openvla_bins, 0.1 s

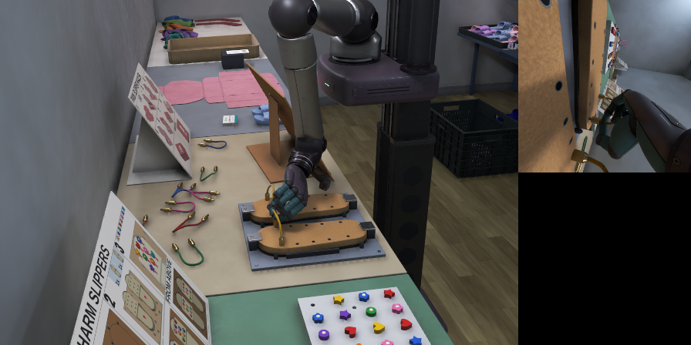R 29 107 1272, -74 66 -10, 38 28 -88, 0, tips 18 34 106, 19 51 108, 7 44 74, -10 40 66, -21 39 60. Base. Camera 689, -4 -91 -42

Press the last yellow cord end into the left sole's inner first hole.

128 128 128 128 128 128 0 129 134 125 129 123 124 128 128 126 128 128 126 128 128 126 128 128 128
